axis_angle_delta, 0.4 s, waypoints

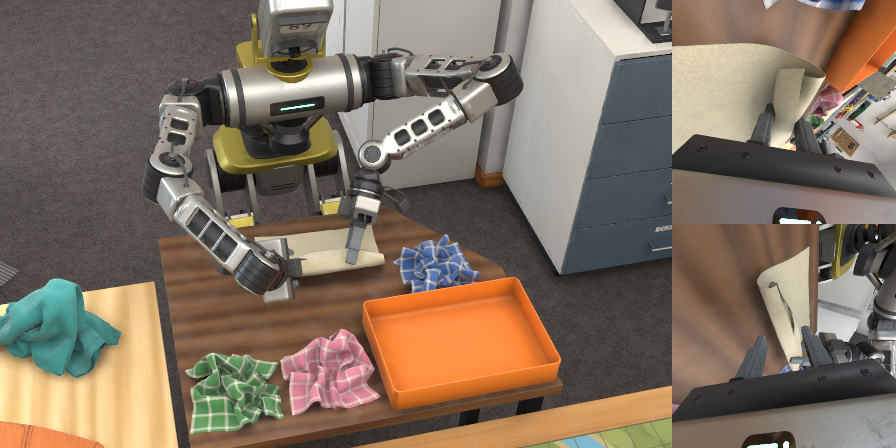R 471 -108 877, -62 42 -66, -71 4 70, 48. L 438 23 841, 63 -42 -66, 71 -4 70, 27. Base. Camera 1727 -407 2164, -71 22 -67, 28 96 2

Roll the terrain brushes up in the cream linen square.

right position: -1.4 1.3 -1.6; rotation: -0.60 0.67 -0.44 0.6
left position: 0.0 0.0 0.0; rotation: -0.94 0.07 -0.33 0.1; gripper: 2.2
base: 0.0 0.0 0.0
